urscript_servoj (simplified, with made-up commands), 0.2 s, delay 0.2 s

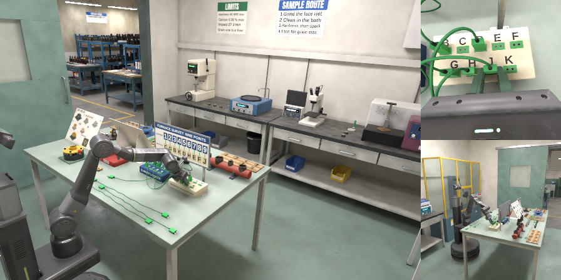R joints 19 38 63 16 46 -28, 704 -240 80, 58 1 -81, 3 -100 0, 24. Torso joints 250. Base. Camera -378 -1280 948, 73 58 -36, 63 -77 4
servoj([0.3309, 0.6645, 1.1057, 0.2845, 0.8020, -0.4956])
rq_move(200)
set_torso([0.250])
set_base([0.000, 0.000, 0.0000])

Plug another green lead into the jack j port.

servoj([0.3295, 0.6764, 1.1134, 0.2814, 0.7942, -0.4952])
rq_move(255)
set_base([0.000, 0.000, -0.0001])
